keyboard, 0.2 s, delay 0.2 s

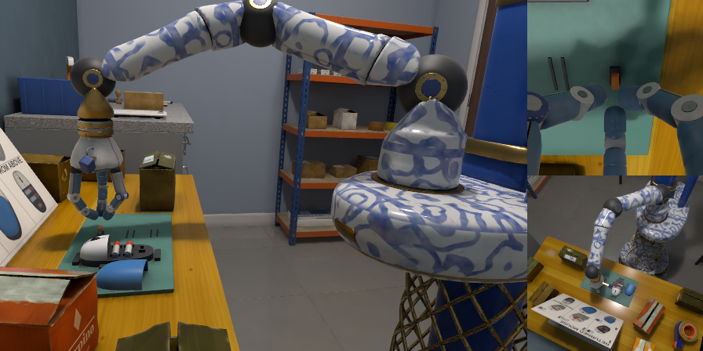R -300 258 688, 0 100 1, -96 0 28, 9, tips 0 -16 144, 9 5 144, -9 5 144. Base. Camera 312, 1 23 97, 100 -6 0

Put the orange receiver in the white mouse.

> z11 index 1 1 1 middle 0 1 1
